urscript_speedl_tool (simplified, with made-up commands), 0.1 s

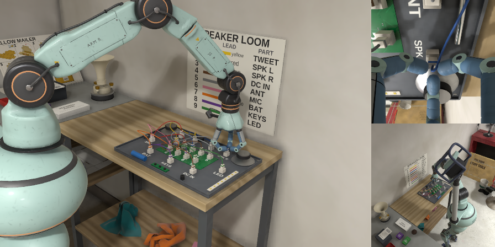R 162 572 1111, 3 100 -2, 95 -2 31, 13, tips 0 -16 130, 12 8 129, -12 7 129. Base. Camera 603, 1 39 92, 100 -2 0

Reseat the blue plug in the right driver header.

speedl(in_tool([-0.003, 0.001, 0.006, -0.18, -0.28, 0.00]), a=5)
rq_move(255)
set_thumb([0.000, -0.021, 0.014])
set_index([0.028, 0.016, 0.027])
set_middle([-0.030, 0.017, 0.029])
set_base([0.000, 0.000, 0.00])
